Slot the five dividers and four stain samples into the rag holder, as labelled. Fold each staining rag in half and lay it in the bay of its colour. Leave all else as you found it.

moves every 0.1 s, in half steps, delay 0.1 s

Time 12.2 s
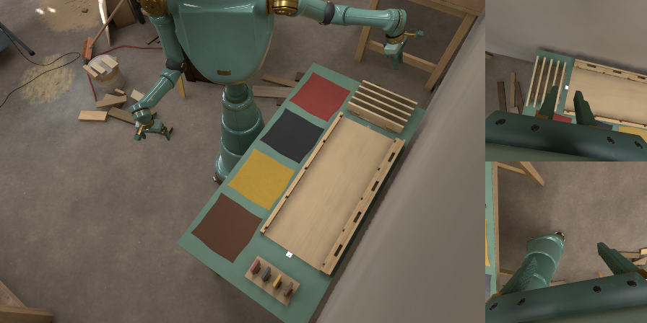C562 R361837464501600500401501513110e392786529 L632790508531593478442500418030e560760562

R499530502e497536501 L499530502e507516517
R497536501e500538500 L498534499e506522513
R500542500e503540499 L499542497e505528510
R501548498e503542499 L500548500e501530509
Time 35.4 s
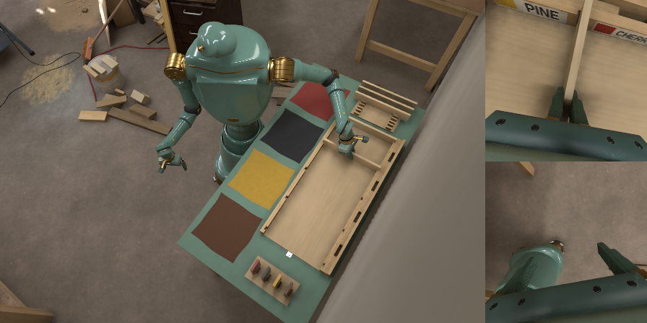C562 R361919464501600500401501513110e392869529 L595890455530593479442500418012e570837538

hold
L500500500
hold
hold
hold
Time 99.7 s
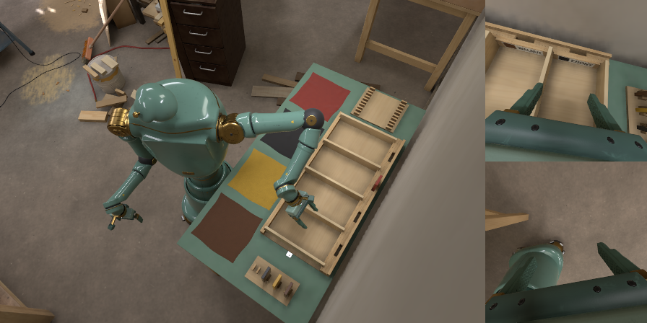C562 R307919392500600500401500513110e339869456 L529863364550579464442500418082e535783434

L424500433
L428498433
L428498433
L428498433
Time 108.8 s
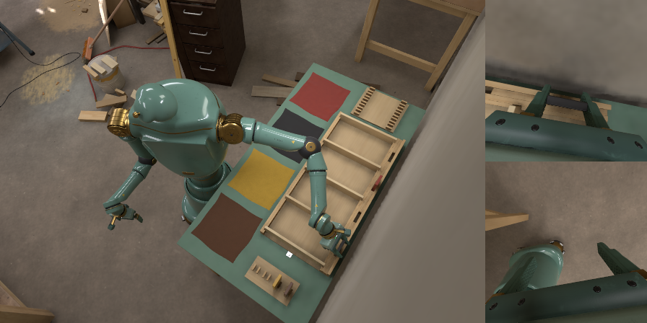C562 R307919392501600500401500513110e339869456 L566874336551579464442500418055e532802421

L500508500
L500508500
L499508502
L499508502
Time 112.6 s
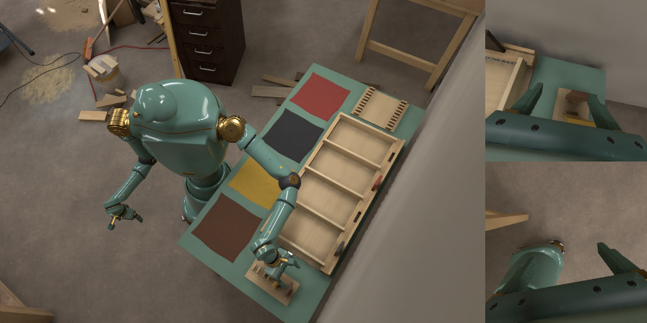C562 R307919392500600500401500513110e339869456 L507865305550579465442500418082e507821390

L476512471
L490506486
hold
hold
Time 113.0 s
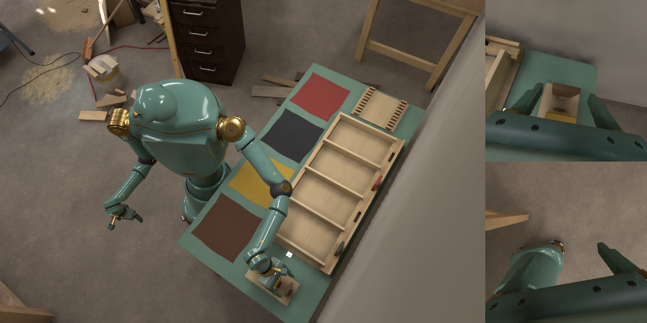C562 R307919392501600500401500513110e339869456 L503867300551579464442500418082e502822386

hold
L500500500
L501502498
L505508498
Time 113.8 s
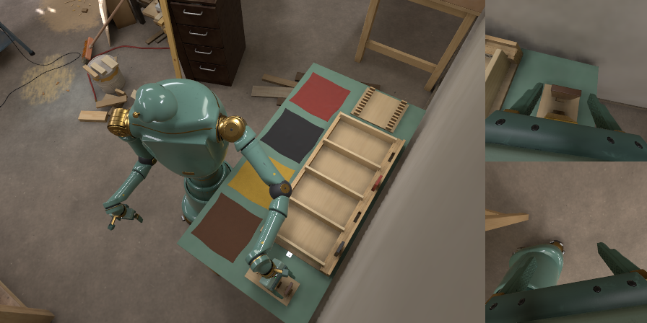C562 R307919392501600500401500513110e339869456 L505871298550579464442500418082e501823386

L513524492500500500493
L516524491
L511520491500500500497
L509516493
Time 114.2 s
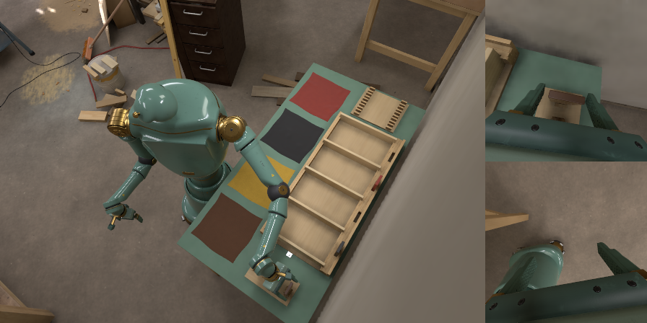C562 R307919392501600500401500513110e339869456 L508877296551579465442500418072e499824385

L508508496
L504502499
hold
hold
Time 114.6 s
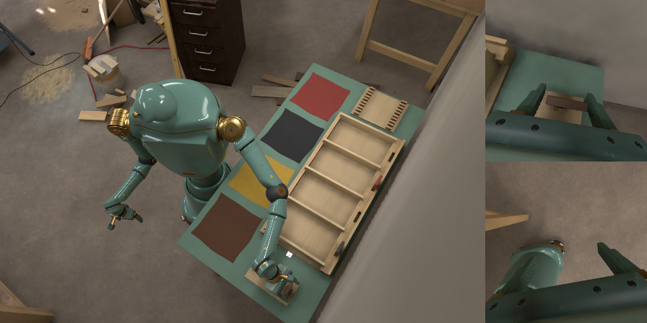C562 R307919392501600500401500513110e339869456 L509878295551579465442500418072e498824384

L500500500500500500490
hold
hold
L497498501
L497498501500500500460
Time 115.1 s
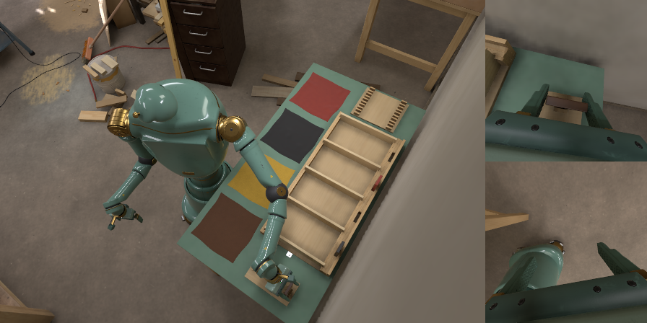C562 R307919392501600500401500513110e339869456 L509878295551579465442500418062e498824384

L499498502500500500460
L500498500499500502490
L502498501499500502490
L502498501500500500490
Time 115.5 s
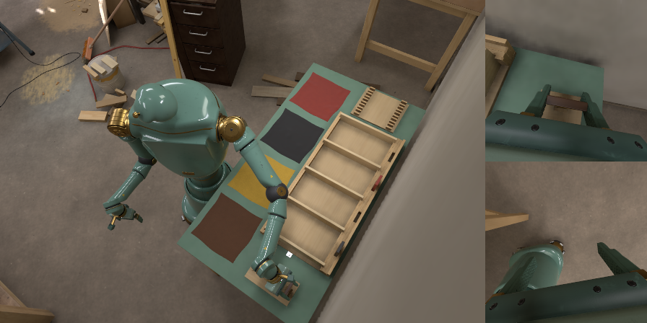C562 R307919392501600500401500513110e339869456 L509878295550579464442500418055e498824384

hold
hold
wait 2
L499484502
L499466502
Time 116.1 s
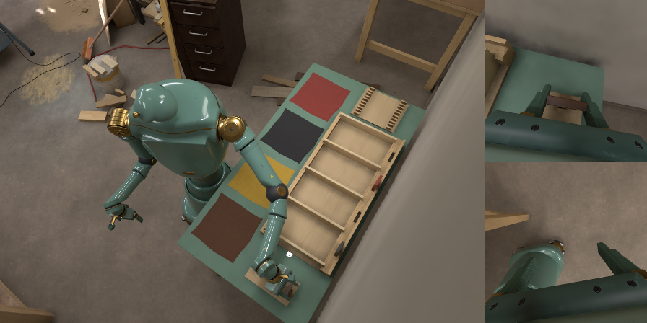C562 R307919392501600500401500513110e339869456 L509878295550579465442500418055e499824385

L502452505e520478503
L509444511
L525442536500500500500
L544444562
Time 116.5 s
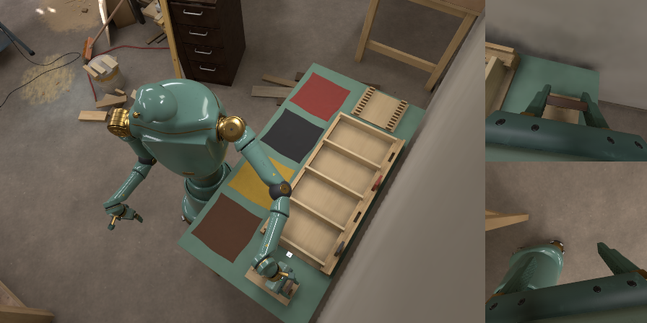C562 R307919392501600500401501513110e339869456 L510869296550579464442500418055e502820385

L557458579
L562474585
L560490582
L560496578
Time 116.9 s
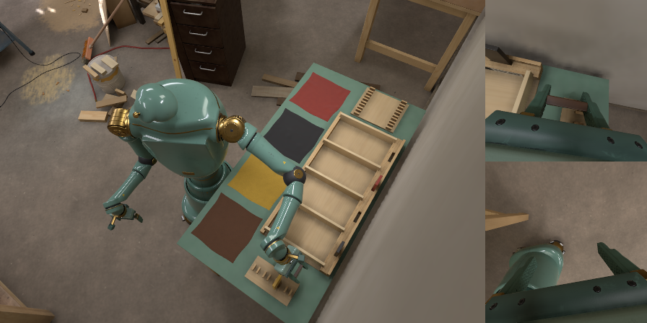C562 R307919392501600500401501513110e339869456 L522860314550578464442499419055e522813403

L560500576
L563502575
L567500576
L567500574
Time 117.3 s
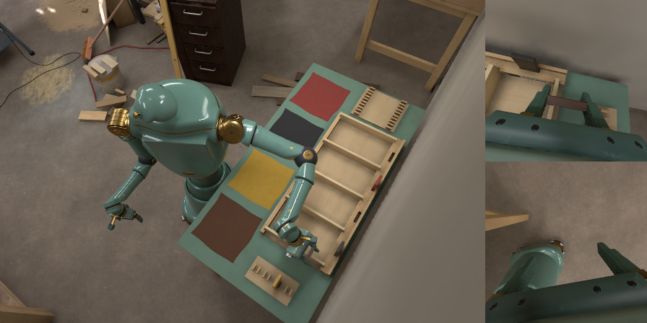C562 R307919392501600500401501513110e339869456 L535860330550579464442500418055e532801419

L567500574
L570500573
L570498573
L571498571
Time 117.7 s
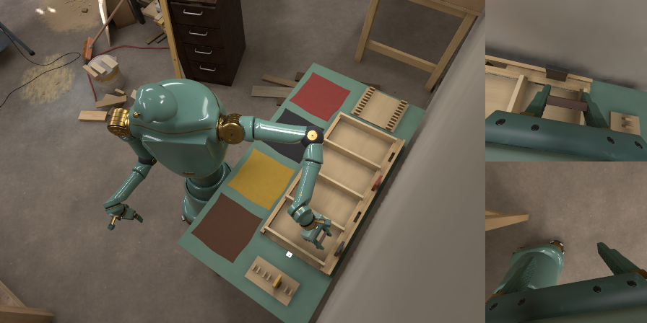C562 R307919392501600500401501513110e339869456 L550860346550579464442500418055e535785432

L571498569e498444544
L576500569
L583502567
L584504563
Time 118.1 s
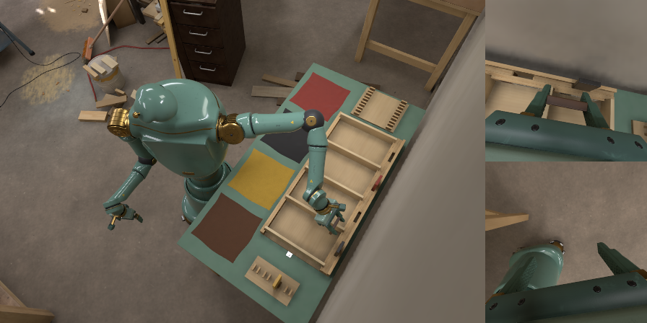C562 R307919392501600500401501513110e339869456 L566860360550579464442500418055e534774440

L587504555
L583506548
L571510533
L555514519
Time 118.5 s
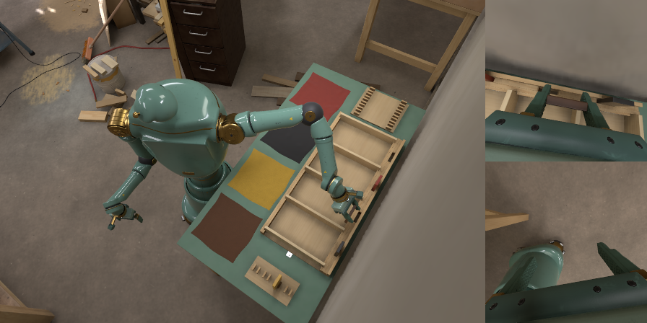C562 R307919392501600500401501513110e339869456 L584861372550579464442499418055e533771441

L539522509
L527526503
L513518500
hold
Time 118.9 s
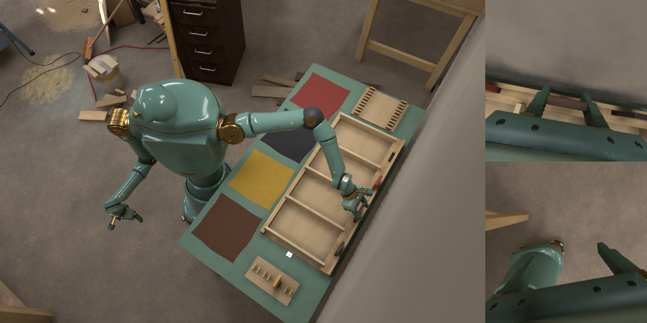C562 R307919392501600500401501513110e339869456 L592866373550579464442500418055e534774439

hold
hold
hold
L500500500
L500502500
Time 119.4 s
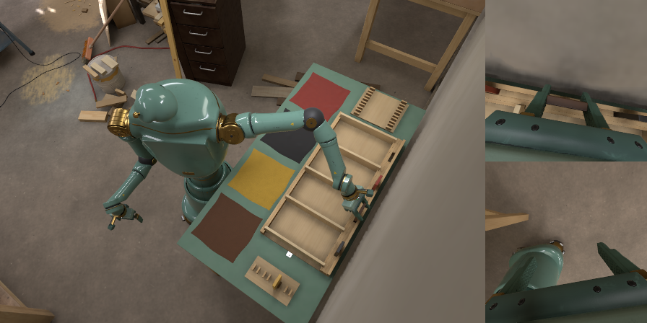C562 R307919392500600500401500513110e339869456 L592867373550579464443500418055e534775438

L501506503
L502508501
L502508501
L503508499
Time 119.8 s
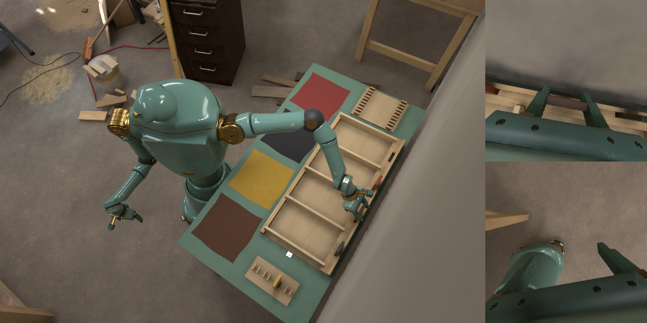C562 R307919392500600500401500513110e339869456 L592868373550579464443500418055e534777438

L503508499
L501506498
L500506500
L500508500
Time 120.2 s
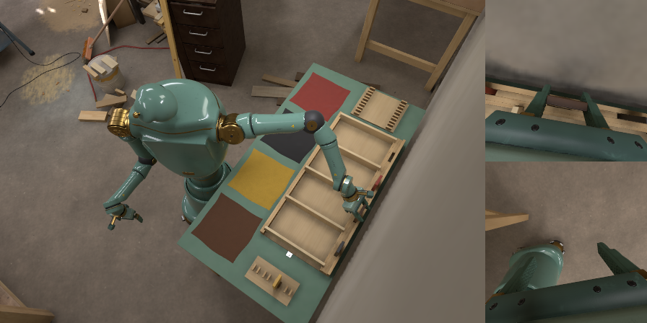C562 R307919392500600500401500513110e339869456 L593870373550579464443500418055e535778437

L500508500
L500508500
L500508500
L499508502
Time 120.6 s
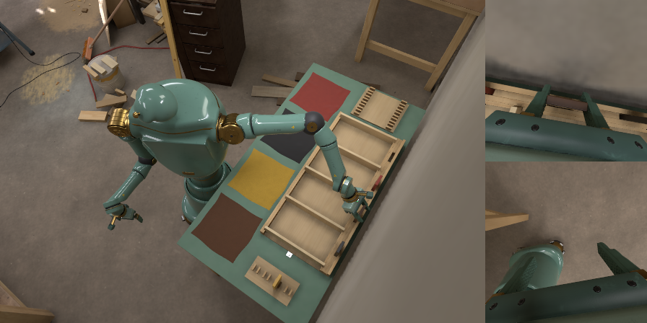C562 R307919392501600500401500513110e339869456 L593872373550579464443500418055e535780436

L499508502
L497508501
L498508499
L500508500
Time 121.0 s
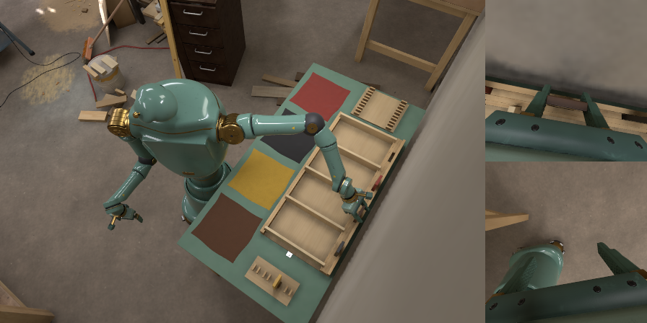C562 R307919392501600500401500513110e339869456 L592874373550579464443500418055e535781436

L500508500
L499508502
L499508502
L500506500
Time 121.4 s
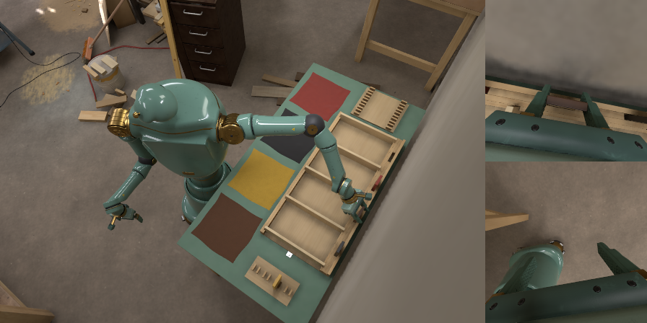C562 R307919392501600500401500513110e339869456 L592876373550579464443500418055e535782436

L500506500
L500508500
L499510502
L499508502
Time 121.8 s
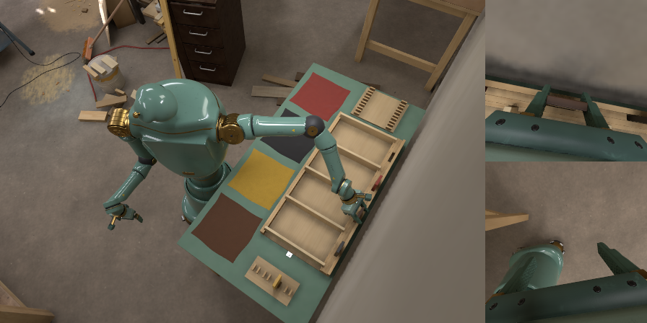C562 R307919392501600500401500513110e339869456 L593878373550579464443500418055e535784435

L500506500
hold
hold
L500504500500502500523
L500502500
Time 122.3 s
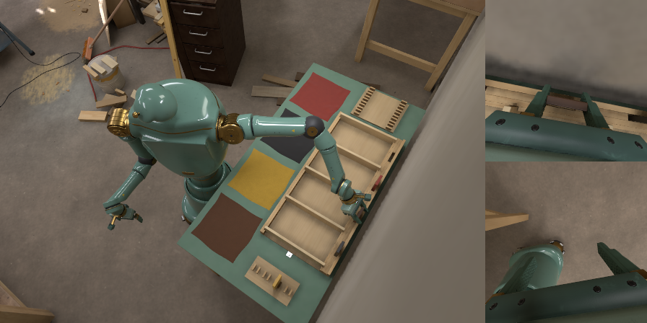C562 R307919392501600500401501513110e339869456 L593878373551579464442500418055e535784435

hold
hold
hold
hold
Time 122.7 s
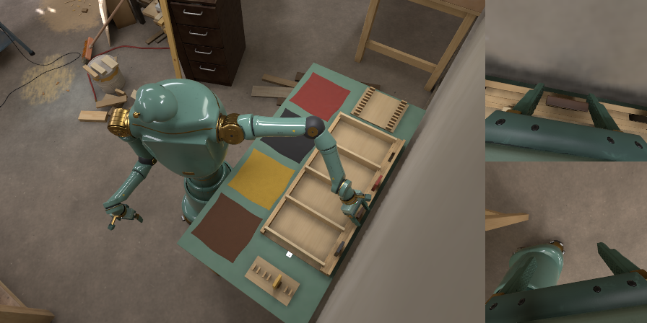C562 R307919392501600500401500513110e339869456 L593879373550579464442500419078e535784435

L500498500
hold
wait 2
L492486506
L483472513500500500504
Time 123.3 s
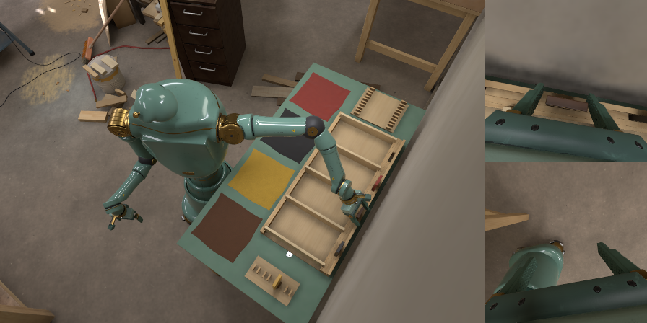C562 R308919392500600500401500513110e339869456 L592877373550579464442500419078e535783436

L472458520
L463452521
L442452503
L422456481
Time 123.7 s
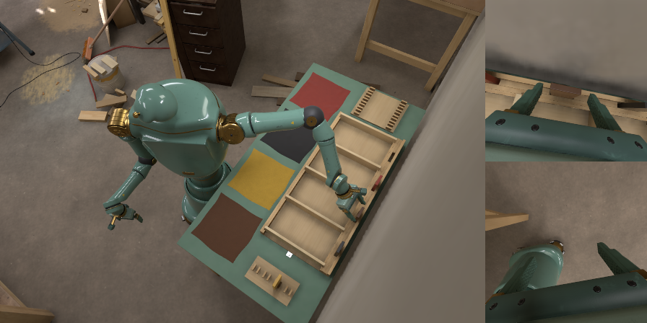C562 R307919392500600500401500513110e339869456 L583868376551578464442500419082e534773442

L413468465
L409480456
L411492452
L413498451
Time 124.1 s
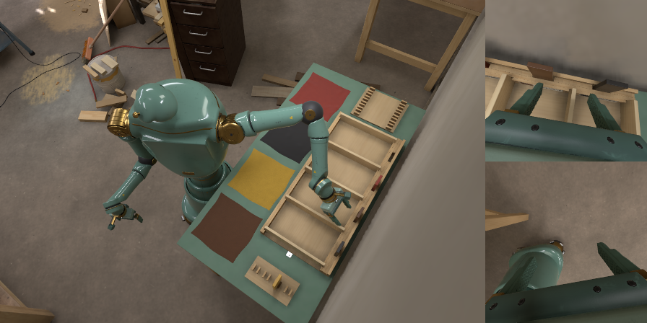C562 R307919392500600500401500513110e339869456 L564863368550579464442500419082e534772442

L415500451
L414500449
L415498447
L415500445
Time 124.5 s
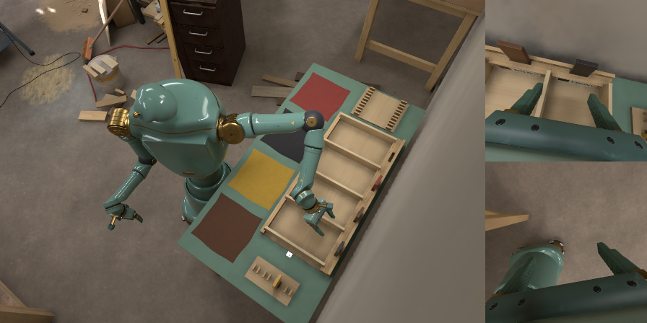C562 R307919392500600500401500513110e339869456 L546863357550579464442500419082e535781435

L414500443
L415500441
L417498439
L418498438
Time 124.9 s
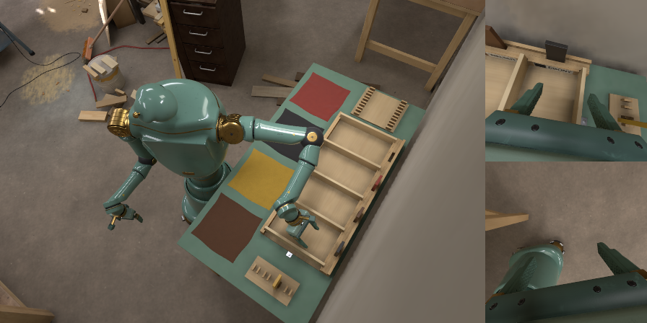C562 R307919392500600500401500513110e339869456 L528863344550579464442500419082e533797424

L420500436e469566430
L423500435498498499500e459562424
L426498432
L428500433500500500500
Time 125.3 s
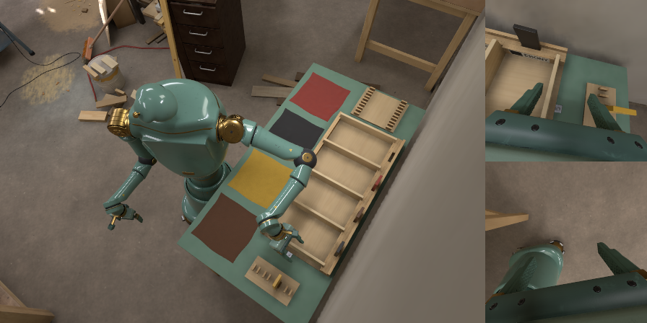C562 R307919392500600500401500513110e339869456 L511863330551579465443500418082e525811408

L431500430
L433504430
L442512435
L451516445
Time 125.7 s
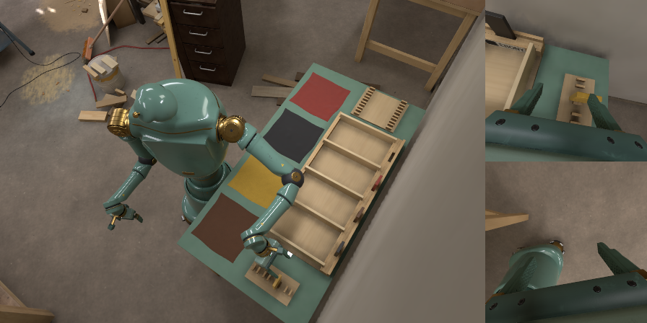C562 R307919392500600500401500513110e339869456 L497864315550579465442500418082e511819393

L466516458
L476512471
L488508485
hold
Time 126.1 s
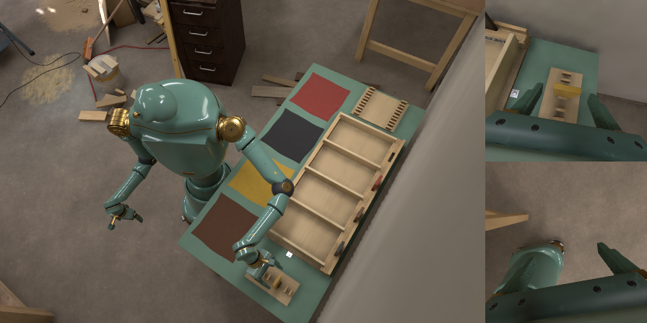C562 R307919392500600500401500513110e339869456 L491867308551579465442500418082e504822387

hold
hold
L504504499
L508512496
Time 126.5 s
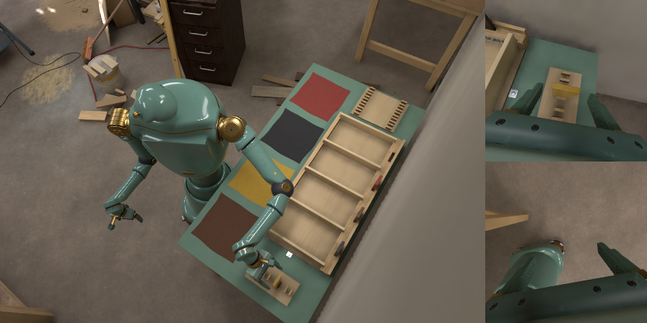C562 R307919392501600500401501513110e339869456 L491867308550579464442500418082e504822388

L511518493
L511522491
L511526491
L513526492500500500493
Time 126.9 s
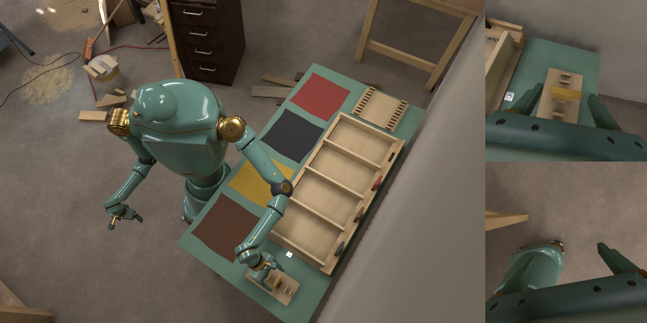C562 R307919392501600500401500513110e339869456 L494872306550579464442500418082e503823387

L515524493
L514522490500500500497
L511518491
L508512494
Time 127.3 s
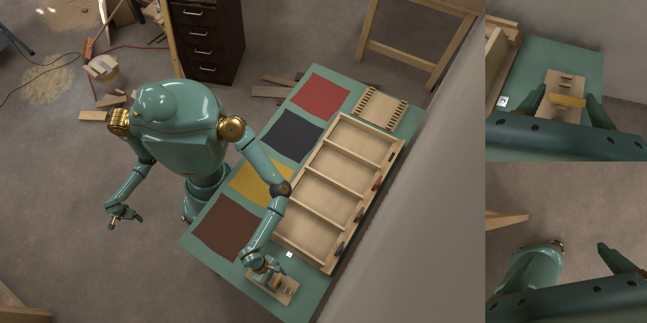C562 R307919392501600500401500513110e339869456 L497877304551579465442500418072e501824387

L504506499
hold
hold
L500498500498500499490
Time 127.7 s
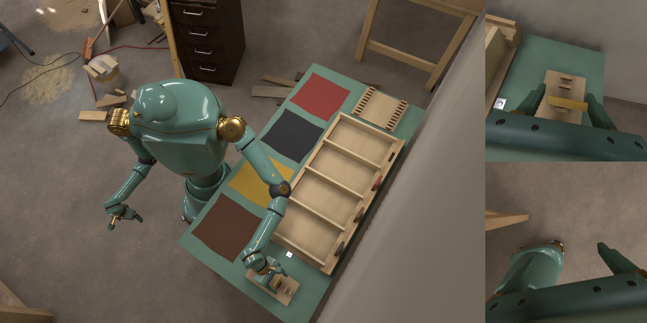C562 R307919392501600500401500513110e339869456 L498878303550579465442500418072e501825387

hold
hold
hold
L500500500500500500460
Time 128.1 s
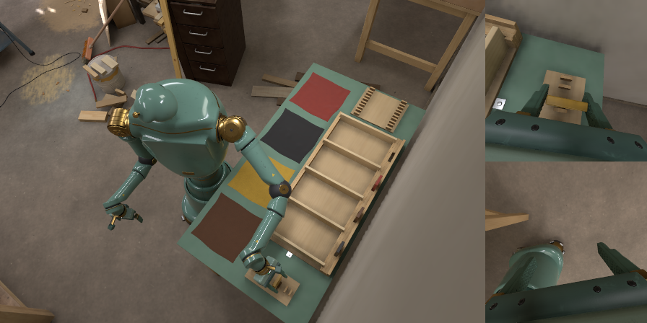C562 R307919392501600500401500513110e339869456 L498878303551578464442500418062e501825387

L500500500500500500460
L500500500500500500490
L500500500500500500490
L500500500500500500490
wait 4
L499484502
L499466502
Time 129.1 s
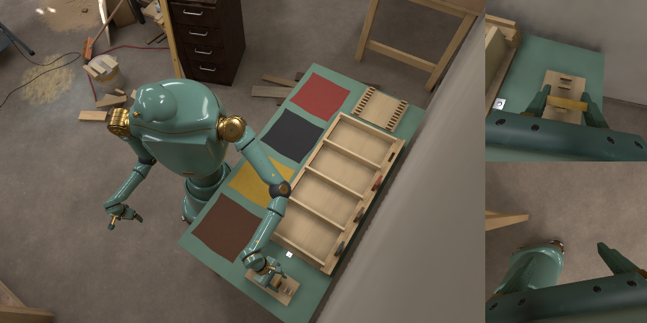C562 R307919392501600500401501513110e339869456 L498878303551579464442500418055e502824387

L503450503e517476500
L508442513
L527436539
L546438563
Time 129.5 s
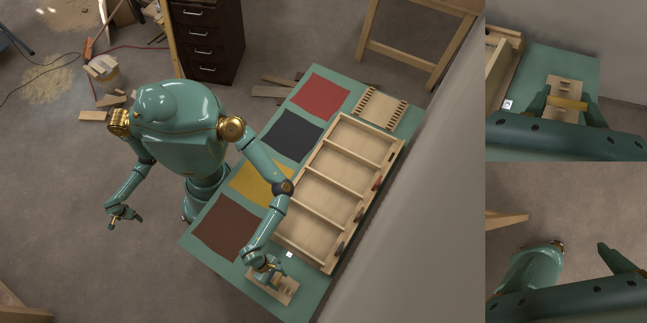C562 R307919392501600500401501513110e339869456 L499867305550578464442500418055e508819390

L558454577
L560472582502500501500
L559486580
L560494576
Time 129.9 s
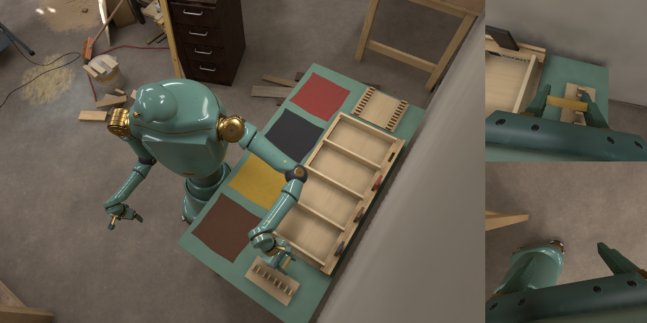C562 R307919392501600500401501513110e339869456 L509859319550578463442499419055e520813401

L564498573
L565500574
L568500572
L569498570
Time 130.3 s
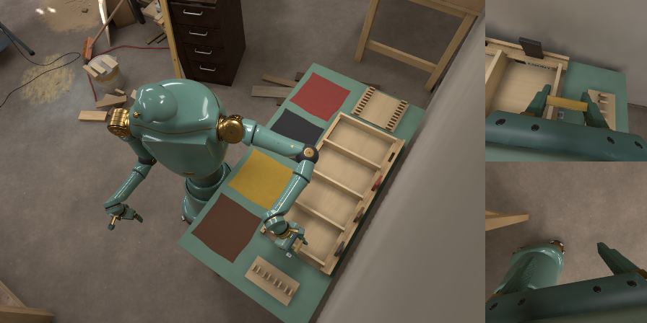C562 R307919392501600500401501513110e339869456 L524858337550578464442500419055e532799421

L572498572
L575498571
L571498565
L561498557
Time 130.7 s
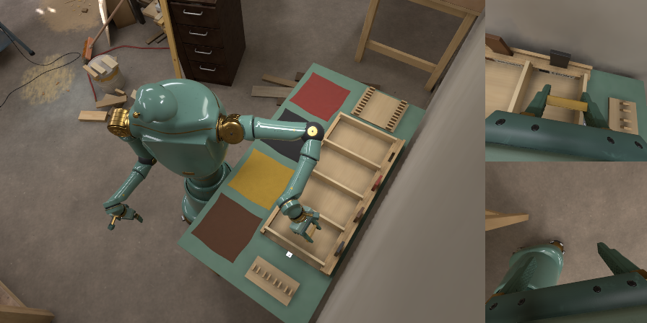C562 R307919392501600500401501513110e339869456 L540858352550579464442500418055e535782435

L546500544
L534500529e498480525
L518498515
L504498506
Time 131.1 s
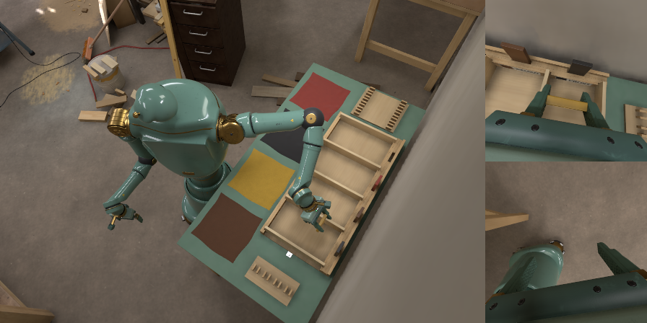C562 R307919392501600500401501513110e339869456 L549858360550579464442500418055e534776440

hold
hold
hold
B497502501
B492505502
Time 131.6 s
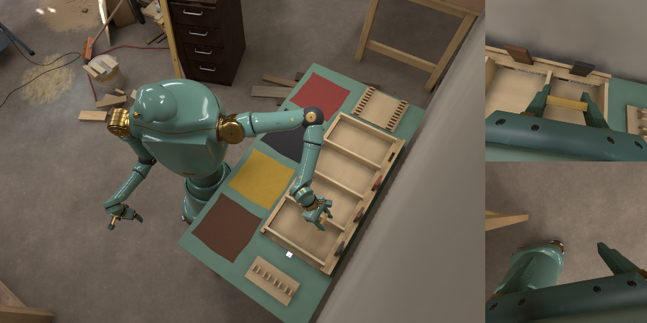C562 R307919392501600500401500513110e339869456 L549858361550579464442500418055e534776440

B486509503
B481512505
B476515506
B472518507
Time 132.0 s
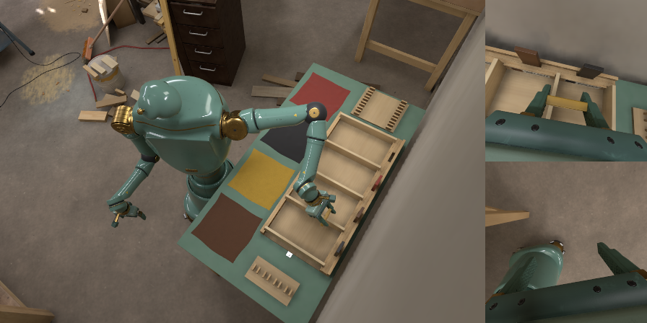C562 R313919397501600500401500512110e345869463 L556858369551579465443500418055e541776450

B467521508
B464523509
B461525510
B459526510
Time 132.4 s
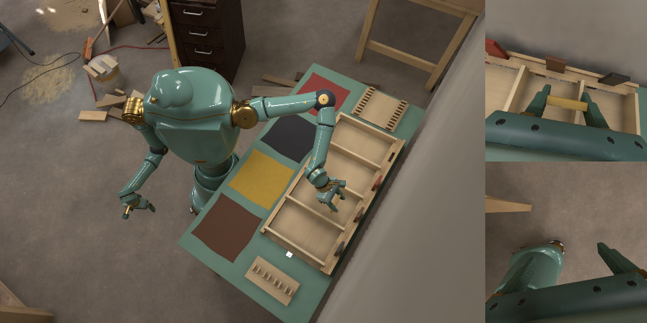C562 R326919408501600500400501509110e357869476 L569858386552579466445500416055e553776468

B458527510
B457527511
B458526510
B460526510
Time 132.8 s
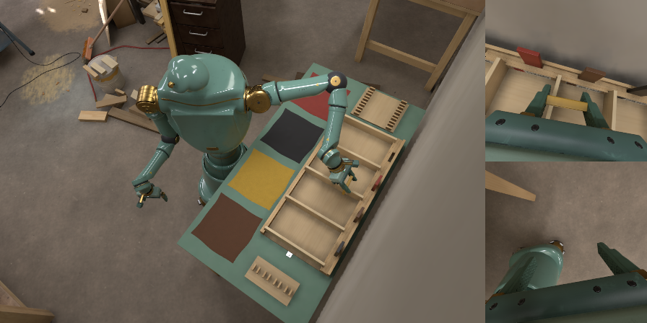C562 R342919422500600500400500506110e370869491 L585858408553579468448500415055e566776489

B463524510
L501500498 B464523509
B468520507
B472518507
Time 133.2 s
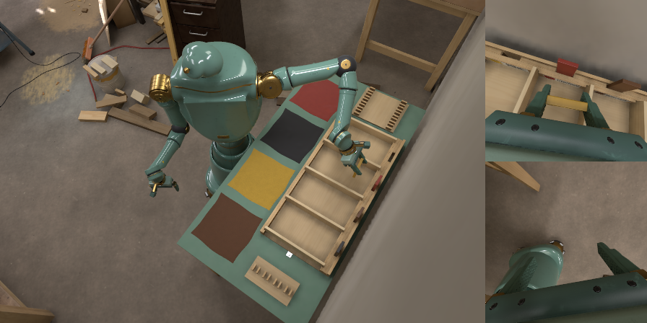C562 R355919435500600500400500503110e381869504 L599858428553579469450500413055e577776507

B478515506
B483511504
B488507503
B494504502
